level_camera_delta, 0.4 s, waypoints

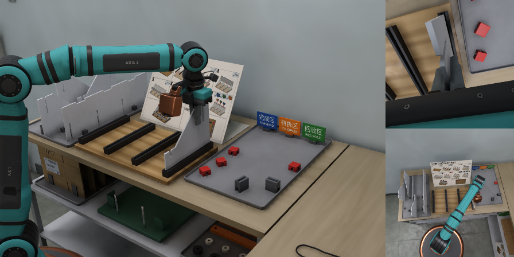R -23 675 1434, 0 100 0, 78 0 -62, 5. Base. Camera 827, -2 44 90, 100 5 0

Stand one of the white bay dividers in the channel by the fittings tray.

R500519500500500500495 B500500500
